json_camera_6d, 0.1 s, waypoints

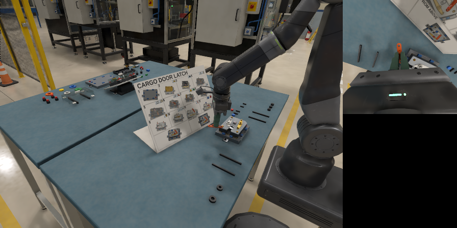R 195 41 832, -3 86 51, 10 -51 86, 5. Base. Camera 553, 2 -86 -52
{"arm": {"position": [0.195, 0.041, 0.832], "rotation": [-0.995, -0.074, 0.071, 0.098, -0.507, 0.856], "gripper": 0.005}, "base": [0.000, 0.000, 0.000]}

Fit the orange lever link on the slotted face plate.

{"arm": {"position": [0.219, 0.030, 0.845], "rotation": [-0.994, -0.075, 0.081, 0.108, -0.511, 0.853], "gripper": 0.000}, "base": [0.000, -0.001, 0.000]}
